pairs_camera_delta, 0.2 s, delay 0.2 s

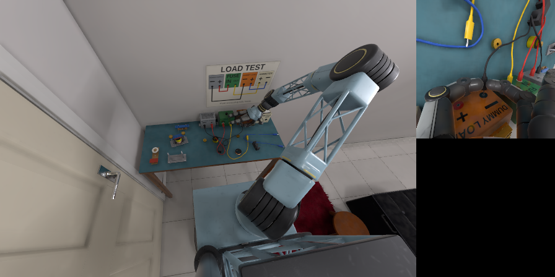R 252 -100 1069, -55 54 64, -83 -22 -52, 4, tips 0 -17 158, 30 123 158, 0 11 160, -30 126 156. Camera 1665, 0 -56 -83

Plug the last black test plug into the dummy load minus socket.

position x=+1 y=-2 z=+2 grip=-4 thumb thumb_x=+0 thumb_y=+15 thumb_z=-9 index index_x=+0 index_y=+2 index_z=-2 middle middle_x=+0 middle_y=-23 middle_z=-15 ring ring_x=+0 ring_y=+0 ring_z=+0
